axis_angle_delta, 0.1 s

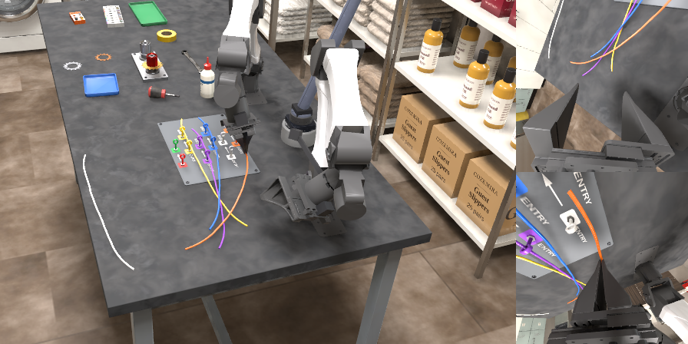R 193 109 63, -18 35 -92, -98 5 21, 2. L 199 367 113, 58 -31 -75, -81 -32 -49, 75. Camera 593 1332 940, -27 -76 -59, -95 30 6

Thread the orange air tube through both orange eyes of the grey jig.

right position: -1.4 0.1 -1.2; rotation: 0.17 0.65 0.74 0.7; gripper: 0.0
left position: 0.0 0.0 0.0
